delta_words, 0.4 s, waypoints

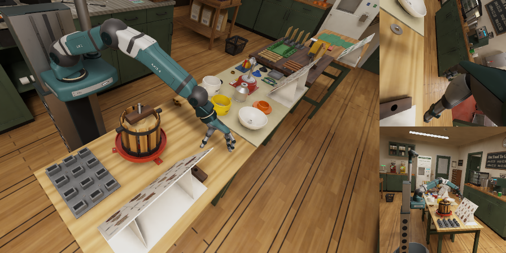R 194 612 495, -1 93 -36, 100 3 3, 96, tips 15 -12 123, 22 106 124, 4 106 125. Base. Camera 1585, 10 71 70, 99 -13 0

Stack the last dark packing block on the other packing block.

R right 7 down 97 near 2 tipnear 1 ccw 1t500500499i500500500m500500500 B500500500
